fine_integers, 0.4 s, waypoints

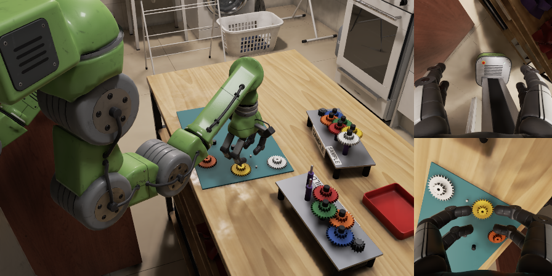R 489 -295 67, 0 0 -100, -94 33 0, 33, tips 18 -24 130, 18 25 130, -18 25 130, -18 -25 130. L 363 139 105, 0 0 -100, 0 -100 0, 126, tips 18 74 147, 18 -74 147, -18 -74 147, -18 74 147. Base. Camera -285 -589 762, 70 37 -61, 44 -90 -4
48889,-29467,6736,-18161,25625,-78,3334,1843,-2439,13034,1842,2495,12983,-1842,2480,12988,-1842,-2490,12990,36278,13879,10548,31412,1,-35,12610,1842,7401,14657,1842,-7409,14653,-1842,-7409,14653,-1842,7409,14653,0,0,0

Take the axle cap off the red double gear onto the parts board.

46913,-36567,11461,-14348,27970,47,3056,1843,-2417,13013,1842,2225,13041,-1842,2212,13047,-1842,-2214,13042,36286,13845,10553,31415,1,-15,12610,1842,7402,14656,1842,-7410,14652,-1842,-7410,14652,-1842,7410,14652,0,-3,1
